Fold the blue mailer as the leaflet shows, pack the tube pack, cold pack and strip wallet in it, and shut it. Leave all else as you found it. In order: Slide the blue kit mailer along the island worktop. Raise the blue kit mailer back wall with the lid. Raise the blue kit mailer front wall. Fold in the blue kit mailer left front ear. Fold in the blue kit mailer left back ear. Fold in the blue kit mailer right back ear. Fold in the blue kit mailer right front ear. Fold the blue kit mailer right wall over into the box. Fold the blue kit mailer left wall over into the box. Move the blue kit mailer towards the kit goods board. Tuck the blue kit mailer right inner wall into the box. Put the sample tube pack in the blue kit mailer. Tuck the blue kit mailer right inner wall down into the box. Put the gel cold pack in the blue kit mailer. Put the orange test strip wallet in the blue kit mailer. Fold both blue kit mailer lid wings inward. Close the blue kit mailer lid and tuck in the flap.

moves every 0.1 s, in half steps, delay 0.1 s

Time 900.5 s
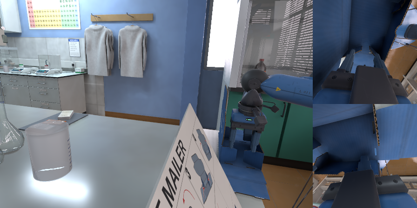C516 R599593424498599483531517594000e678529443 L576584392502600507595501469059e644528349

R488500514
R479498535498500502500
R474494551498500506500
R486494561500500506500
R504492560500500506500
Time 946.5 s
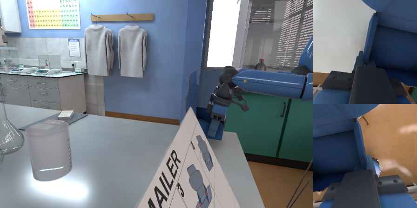C516 R576585470484598506535500594013e665526455 L558585420484599505535501594013e632520370

B500473522
B500470524
B501468526
B501466529
B501464531
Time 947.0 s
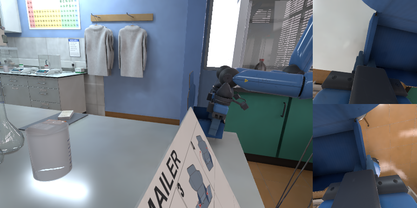C516 R573585474483598505526500597013e662526470 L559585424483598504526501597013e639520382

B501461532
B501458534
B501456536
B501454537
B501452539
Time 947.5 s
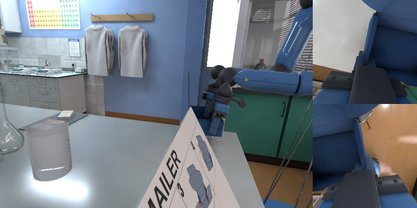C516 R567585480483598502513500599013e656526488 L561585428483599502513501599013e645520398

B501451541
B501449543
B502447544
B502445545
B502443547
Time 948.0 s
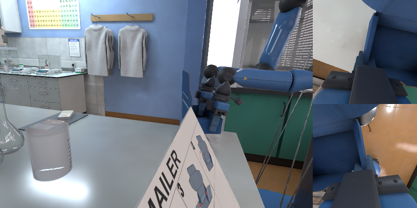C516 R559585486483598500496500600013e645526509 L561585433483598499497501600013e649520418

B502442548
B502441548
B502440549
B502439551
B502438552
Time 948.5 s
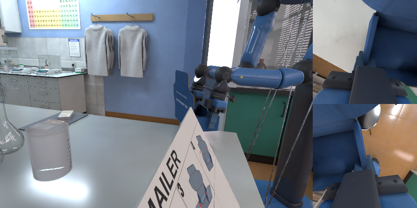C516 R549585491483598496478500598013e629526530 L561585440483598496478501598013e650520441

B502437552
B502436552
B502436553
B503435553
B503435553
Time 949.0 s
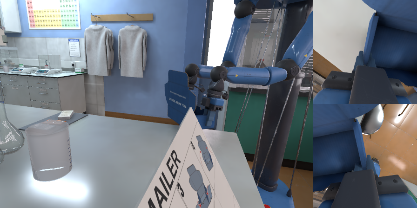C516 R538585495484598493459500591013e608526549 L560585447485598492459501591013e647520466

B503435553
L498500500 B502435554
B502435554
B502436553
B503436553
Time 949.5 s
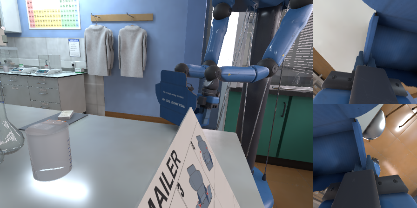C516 R526585496486598490442500582013e589526561 L557585453486599490443501582013e640520486

B503436553
B502437552
B502437551
B502438551
B502440550
